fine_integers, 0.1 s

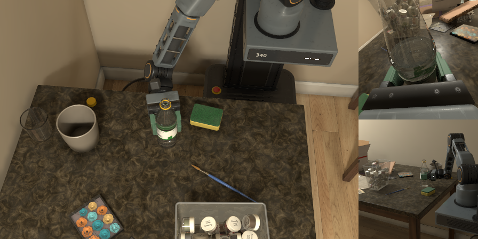R 516 -335 93, 96 24 -14, 25 -97 0, 61. Camera 1103 -248 1081, -53 -5 -85, -9 100 0
51579,-33506,9344,-22399,-2797,-19447,6084

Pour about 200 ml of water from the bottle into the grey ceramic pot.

51519,-33545,10828,-22391,-2827,-19481,5586
